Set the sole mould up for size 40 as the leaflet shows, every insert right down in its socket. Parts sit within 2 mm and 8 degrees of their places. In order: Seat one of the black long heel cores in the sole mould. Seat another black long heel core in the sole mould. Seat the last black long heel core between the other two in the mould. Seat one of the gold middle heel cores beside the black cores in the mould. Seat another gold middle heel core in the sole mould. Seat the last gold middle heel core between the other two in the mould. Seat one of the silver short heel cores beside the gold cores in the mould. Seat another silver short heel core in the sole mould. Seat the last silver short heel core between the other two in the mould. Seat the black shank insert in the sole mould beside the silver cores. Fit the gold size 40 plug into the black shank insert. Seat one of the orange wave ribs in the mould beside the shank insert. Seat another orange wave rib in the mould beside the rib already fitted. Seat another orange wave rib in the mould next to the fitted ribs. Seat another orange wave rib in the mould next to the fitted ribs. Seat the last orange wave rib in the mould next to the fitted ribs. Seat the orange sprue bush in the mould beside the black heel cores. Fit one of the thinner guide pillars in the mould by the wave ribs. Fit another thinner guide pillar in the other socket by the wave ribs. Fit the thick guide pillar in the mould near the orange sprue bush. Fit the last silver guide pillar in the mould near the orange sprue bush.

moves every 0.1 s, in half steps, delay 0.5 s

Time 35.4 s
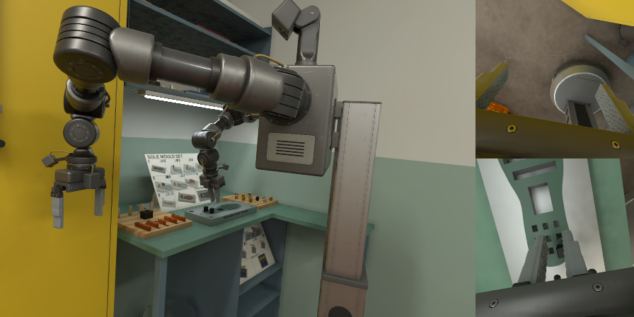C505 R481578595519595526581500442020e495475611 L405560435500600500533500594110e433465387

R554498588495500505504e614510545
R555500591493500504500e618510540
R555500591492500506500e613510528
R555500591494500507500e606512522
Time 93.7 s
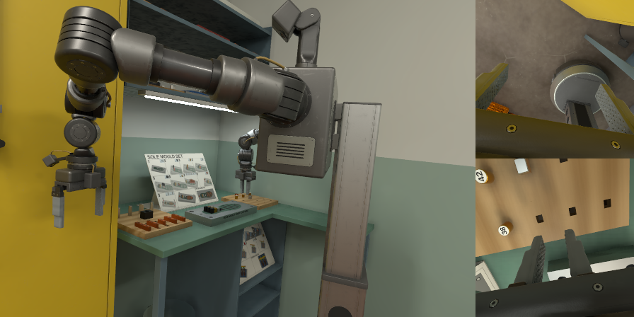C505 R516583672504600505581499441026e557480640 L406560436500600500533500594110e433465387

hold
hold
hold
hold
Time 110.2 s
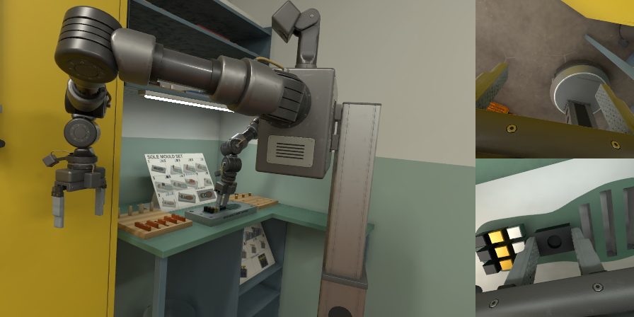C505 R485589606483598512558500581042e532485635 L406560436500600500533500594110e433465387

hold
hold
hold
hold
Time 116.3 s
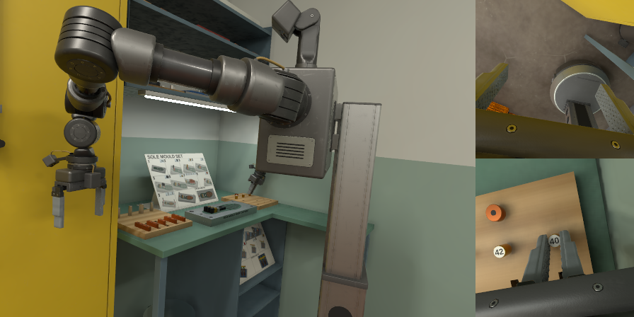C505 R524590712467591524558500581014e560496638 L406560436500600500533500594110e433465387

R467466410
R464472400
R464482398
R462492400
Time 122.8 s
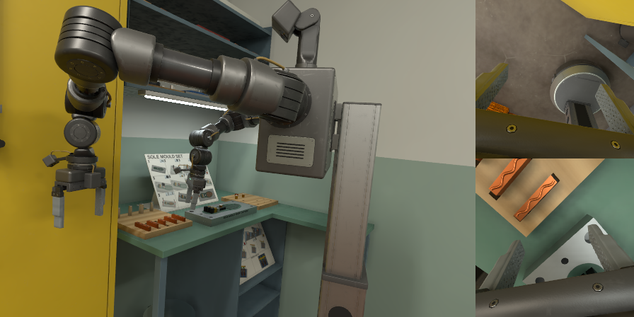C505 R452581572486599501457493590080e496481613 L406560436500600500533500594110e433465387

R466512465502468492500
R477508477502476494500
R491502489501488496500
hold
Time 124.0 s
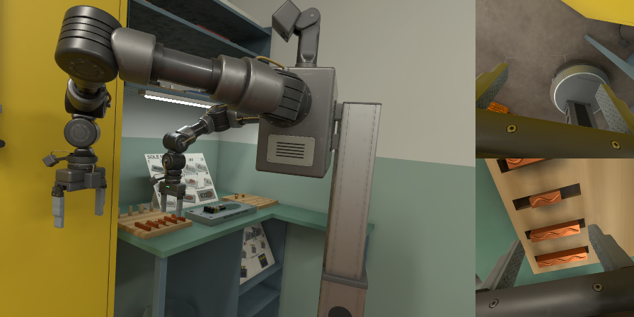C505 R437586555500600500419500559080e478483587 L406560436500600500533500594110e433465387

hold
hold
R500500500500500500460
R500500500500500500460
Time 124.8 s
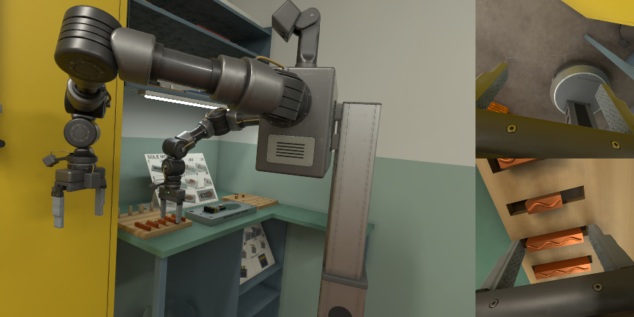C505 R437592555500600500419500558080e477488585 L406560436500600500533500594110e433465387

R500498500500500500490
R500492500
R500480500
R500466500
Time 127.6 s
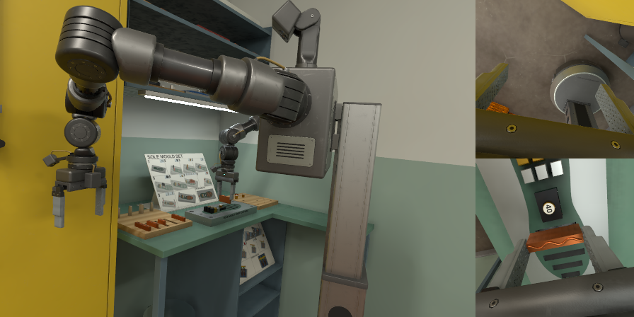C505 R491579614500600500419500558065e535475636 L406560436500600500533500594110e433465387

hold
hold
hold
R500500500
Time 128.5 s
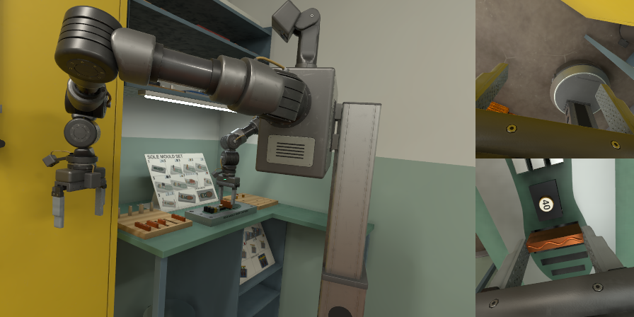C505 R492584615500600500419500559065e536479637 L406560436500600500533500594110e433465387

R500510500e504520499
R500510500e502518499
R500510500e502506501
R500512500
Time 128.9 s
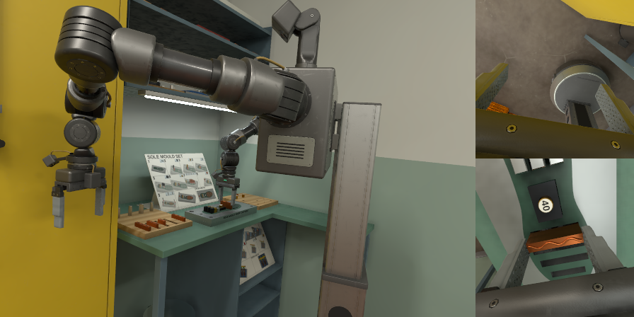C505 R492586615500600500419500559065e536480636 L406560436500600500533500594110e433465387

R500504500
R500502500500500500510
R500502500500500500507
hold
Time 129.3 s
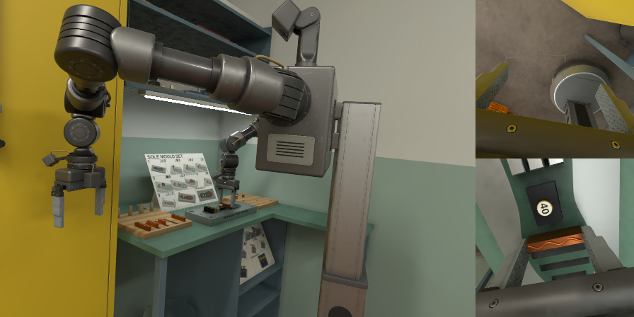C505 R492588615500600500419500558065e536482636 L405559436500600500533500594110e433464387

hold
hold
hold
R501492498
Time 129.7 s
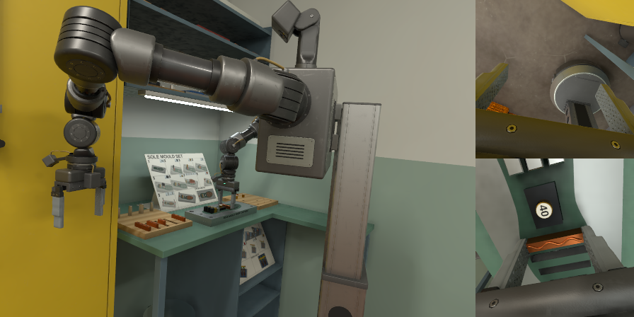C505 R491590615500600500419500558065e536483636 L406560436500600500533500594110e433465387

R501482498
R493470490499500502500
R480462476499500502503
R457464453498500501500
R441474431495500503504
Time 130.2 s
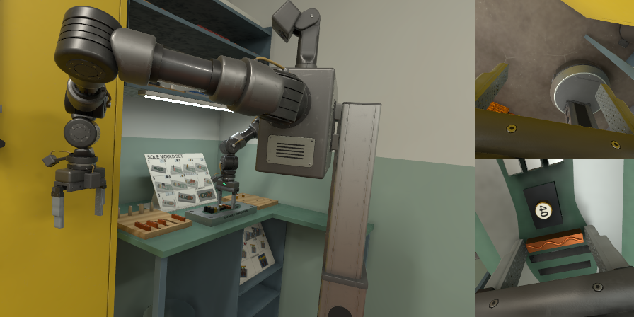C505 R491590615500600500419500558072e535483636 L406560436500600500533500594110e433465387

R429486420495500503500
R428496417495500503506
R428500417495500503500
R432500418495500503505e425506458
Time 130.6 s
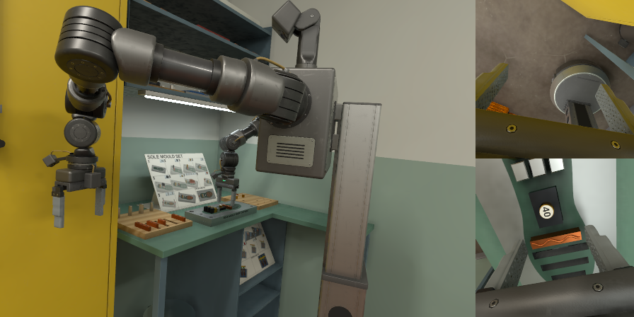C505 R490585613499600500419500559076e535481636 L406560436500600500533500594110e433465387

R432498418495500503500e426500454
R430498418496500505506
R428500417496500505500
R430500418495500505500
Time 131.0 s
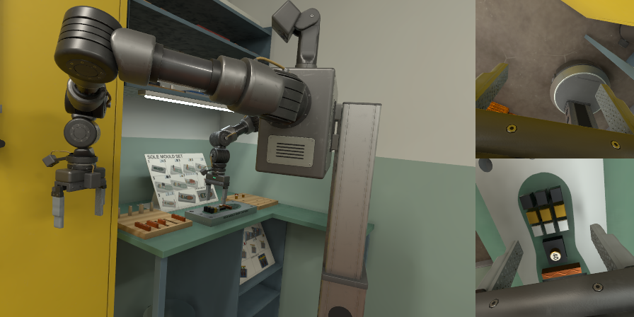C505 R475581596497600496419500559086e518482629 L406560436500600500533500594110e433465387

R431502420495500503500
R432502418495500503500
R430506418495500505500
R430508418
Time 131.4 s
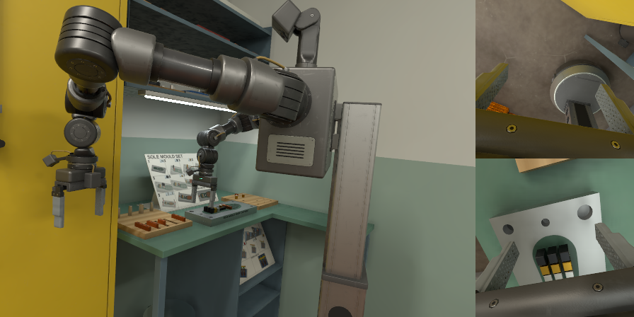C505 R463581582496600494419500559097e506482622 L406560436500600500533500594110e433465387

R429510420496500505500
R430510418496500505500
R429510420495500505500
R430510418495500505500
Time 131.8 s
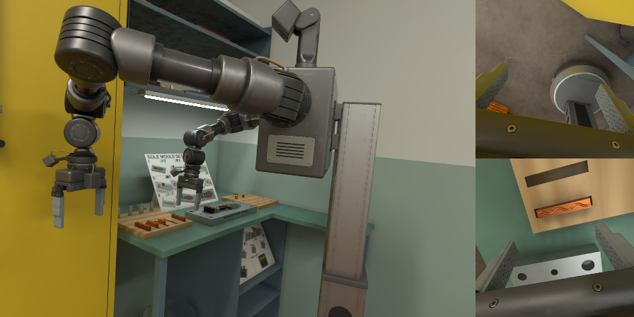C505 R449582566494599490419501559097e493485609 L406560436500600500533500594110e433465387

R432510418495500505500
R435510421
R447506439497500503500
R465504461
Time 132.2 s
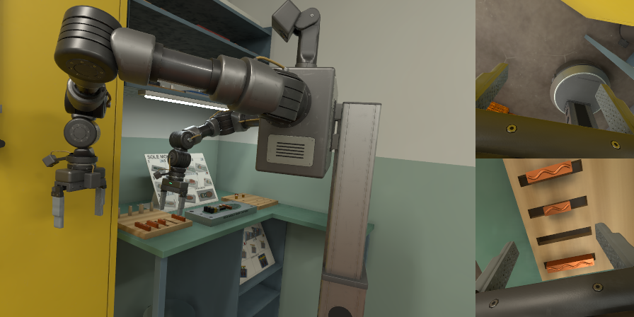C505 R433584547491599487419500559097e480489590 L406560436500600500533500594110e433465387

R485502485
hold
hold
hold
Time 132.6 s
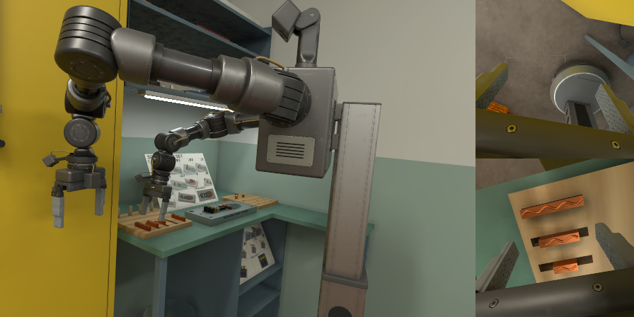C505 R421586533489598484419501559097e475492576 L406560436500600500533500594110e433465387

hold
R501512498
R501524498
R501530498
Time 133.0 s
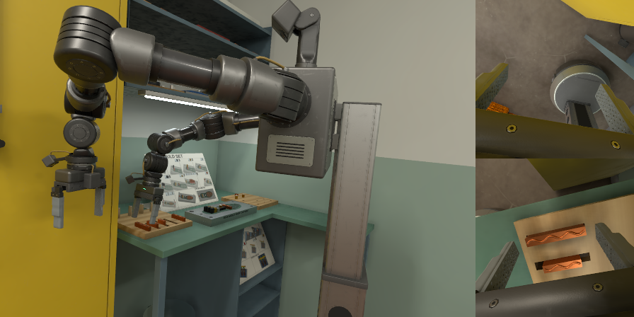C505 R417586528488598483419500559097e473493569 L406560436500600500533500594110e433465387

R500524500499498502500
R500516500
hold
hold
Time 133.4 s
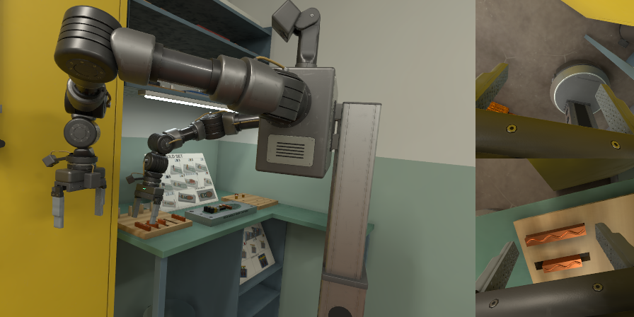C505 R417587528488598483419500559097e473493569 L406560436500600500533500594110e433465387

R502498501500502500460
R501500502500502500460
R499500502500500500460
R500500500500498500460
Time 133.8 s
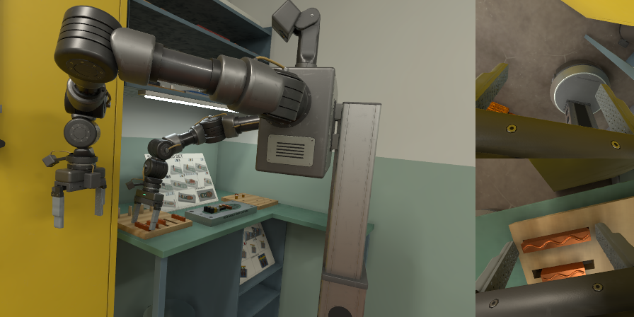C505 R417592528488598483418500558097e473497568 L406560436500600500533500594110e433465387

R500498500500500500490
R500490500500500500490
R500478500500500500490
R500462500
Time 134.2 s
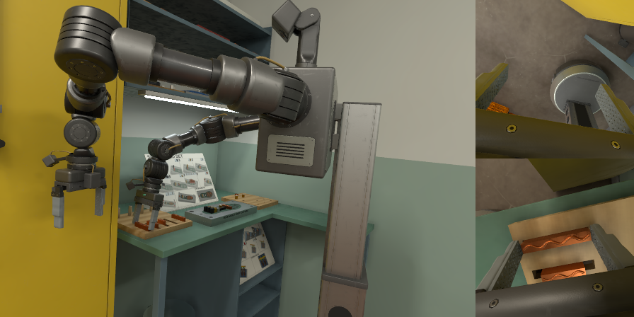C505 R417592528487598483419500559082e473497568 L406560436500600500533500594110e433465387

R502450501
R509442511
R521444522
R539454546
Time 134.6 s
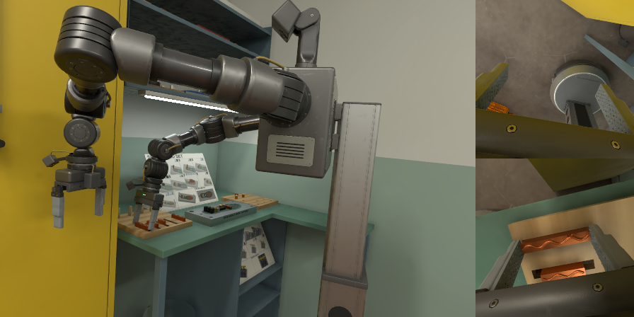C505 R417592528488598483419500558082e473497568 L406560436500600500533500594110e433465387

R558468566
R566482581
R570492582e548484595
R569498580
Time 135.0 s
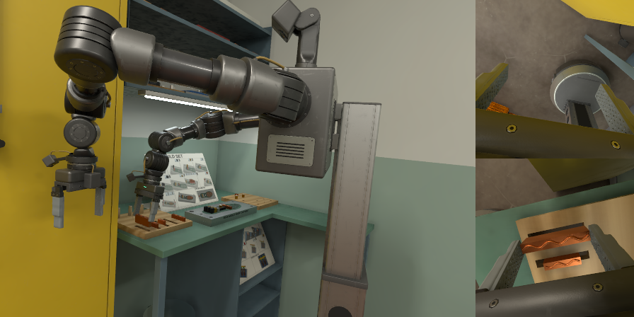C505 R417583528487598483419500558082e473491572 L406560436500600500533500594110e433465387

R569498580
R569500578
R569498580
R569500580
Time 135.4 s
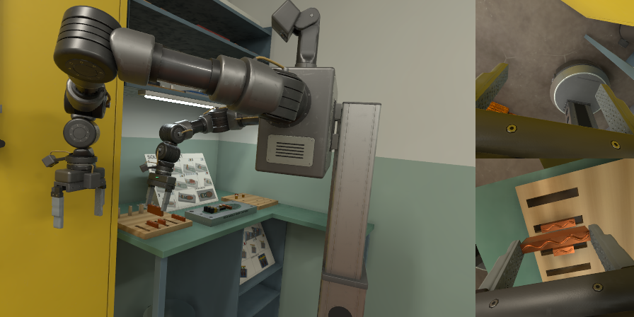C505 R427576540487598483419499558082e479486589 L406560436500600500533500594110e433465387

R569498580
R569500580
R569498580
R567498577
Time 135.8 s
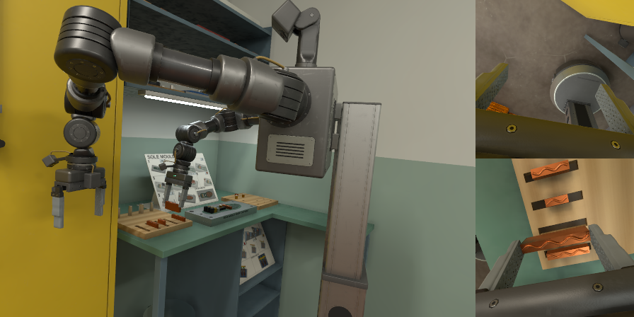C505 R440576556487598483419499558082e490484606 L406560436500600500533500594110e433465387

R567498579e581488550
R567498579e579490543
R567498579e586490541
R567498577e586494535
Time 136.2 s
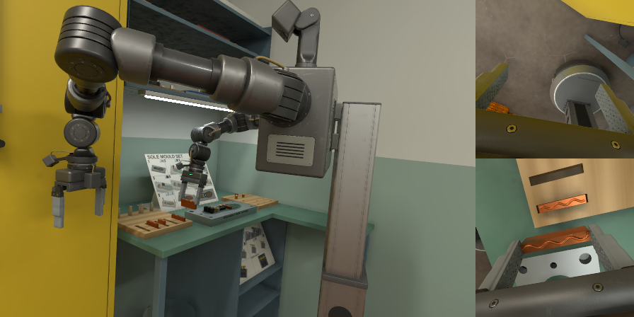C505 R456576574487598483419500558082e509483623 L406560436500600500533500594110e433465387

R567500577e589494531
R569498580e588492527
R569500580e587494523
R567502579
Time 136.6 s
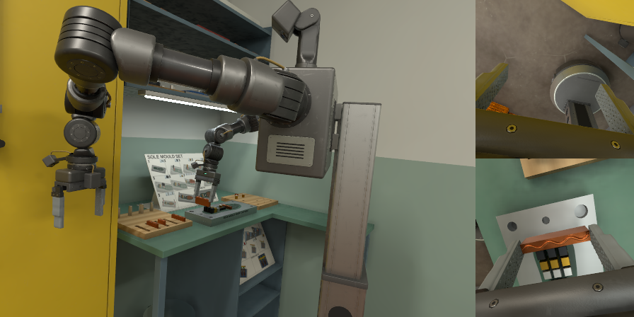C505 R467576587487598483419500558082e521481631 L406560436500600500533500594110e433465387

R564512574
R552524558
R533532538
R516532517
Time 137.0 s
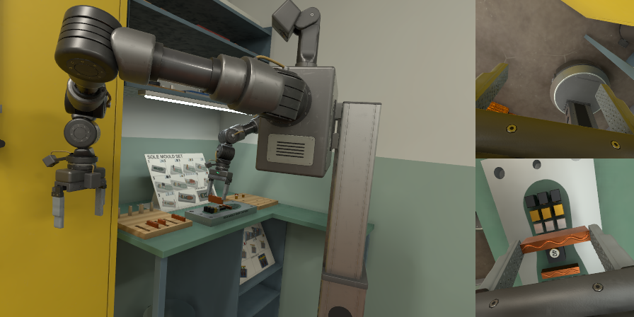C505 R481576603488598483419500558082e539480637 L406560436500600500533500594110e433465387

R503522505
hold
hold
hold
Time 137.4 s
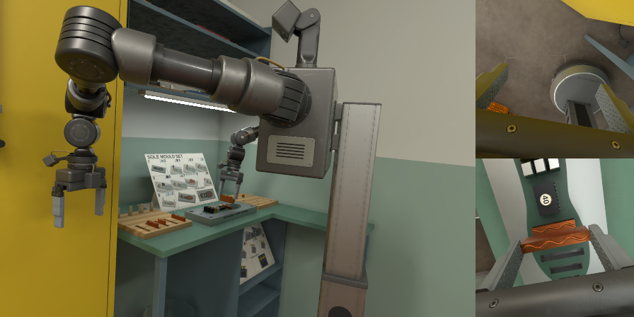C505 R493579618487598482419500558082e554480640 L406560436500600500533500594110e433465387

hold
hold
R501500498
R501502498500502500500
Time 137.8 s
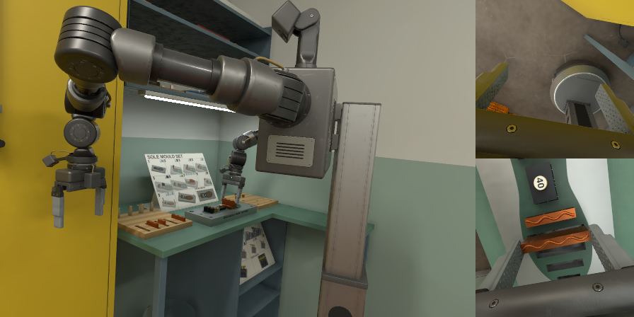C505 R495584620488598483419500558082e555482640 L406560436500600500533500594110e433465387

R501504498
R500506500
R502510501
R502512501
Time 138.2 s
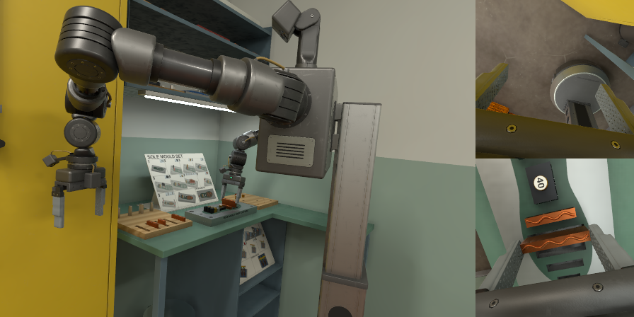C505 R495584620488598483419500558082e555482640 L406560436500600500533500594110e433465387

R501510498
R500510500
R500510500
R502510501
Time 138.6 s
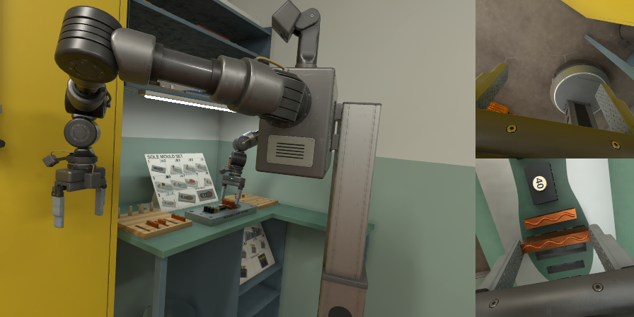C505 R495585620487598483419500559082e554483640 L406560436500600500533500594110e433465387

R502508499
hold
R500504500500500500510
R500502500500500500507
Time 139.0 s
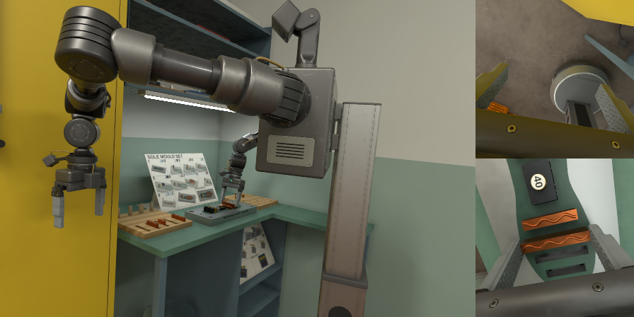C505 R495588620487598483419500559082e554484640 L406560436500600500533500594110e433465387

hold
hold
hold
hold
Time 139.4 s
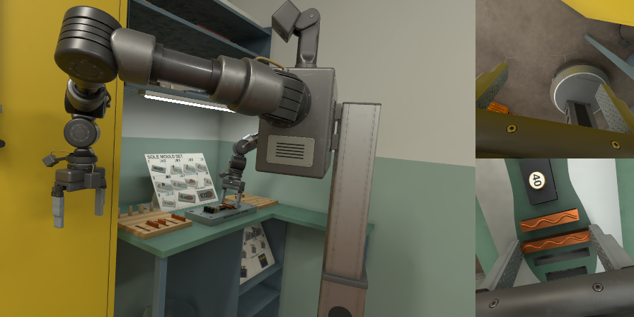C505 R495589620487598483419500559082e553485640 L406560436500600500533500594110e433465387

hold
hold
hold
R500490500
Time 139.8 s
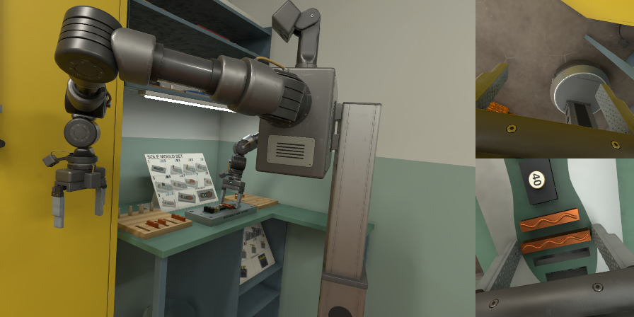C505 R495590620487598483419500559089e553485639 L406560436500600500533500594110e433465387

R499482498
R493470490
R483466479502500499500
R460466457503500497500
R442476440505500495500
R431486428505500495500
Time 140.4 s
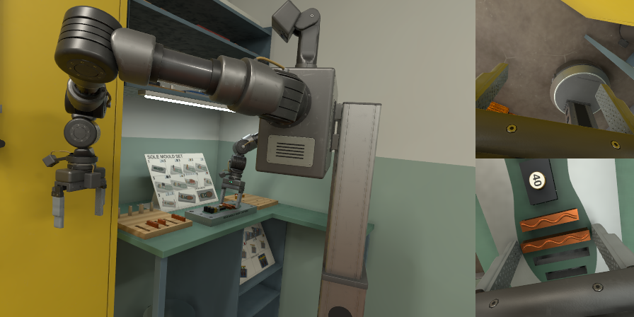C505 R495588620487598483419500559089e553485640 L406560436500600500533500594110e433465387

R431496427508500494500
R431500427508498494500
R433500427507498496500e394498462
R433500429505500495500
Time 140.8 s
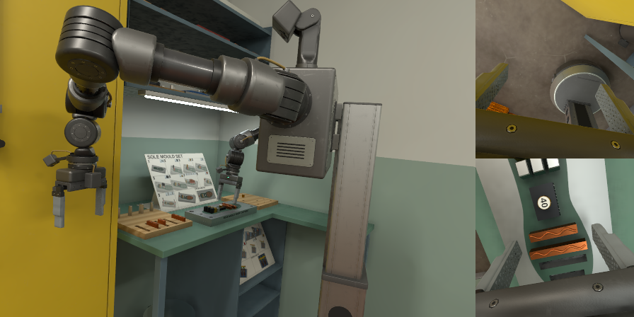C505 R490582614488598484419500559089e550483639 L406560436500600500533500594110e433465387

R433498429505500495500
R431500427505500495500
R433506427507500496500
R431512427507500496500
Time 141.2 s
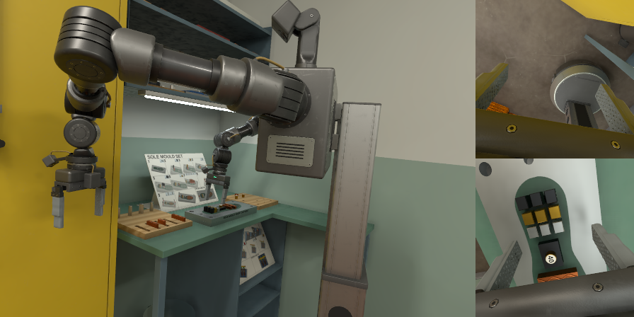C505 R476581600492599489419500558089e531483635 L406560436500600500533500594110e433465387

R433516427507500496500
R431518427505500495500
R436516432505500495500
R451512447505500497500
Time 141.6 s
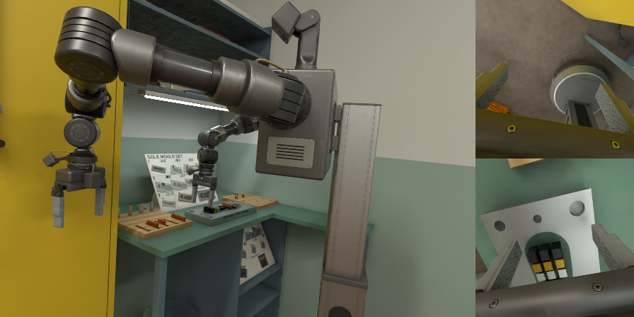C505 R463582585495600493419500559089e511484625 L406560436500600500533500594110e433465387

R469508464
R485504485
hold
hold
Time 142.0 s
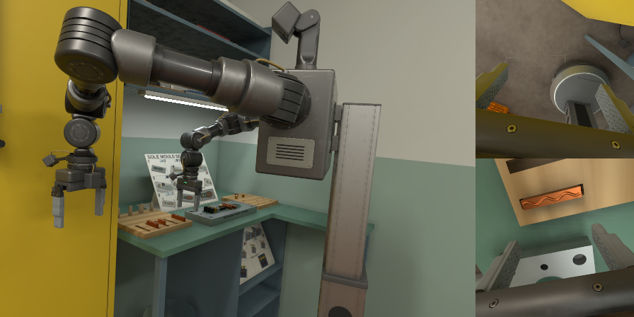C505 R449585571499600498419500559089e493487609 L406560436500600500533500594110e433465387

hold
R501500498
R501508498
R501520498
